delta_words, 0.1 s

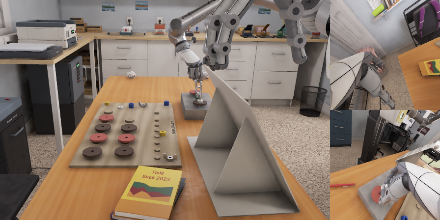R 148 343 1333, 15 99 7, 45 -1 -89, 7, tips 17 35 122, 18 68 122, 7 48 70, -11 45 62. L 119 65 393, 0 100 0, 96 0 28, 104, tips 9 10 133, 25 -112 135, 6 -113 135, -11 -113 131. Base. Camera 453, 1 34 94, 100 -2 0

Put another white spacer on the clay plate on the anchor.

R down 28 tipaway 0 close 7t500504499i500497499m500500500r500499501 L right 0 B500500500
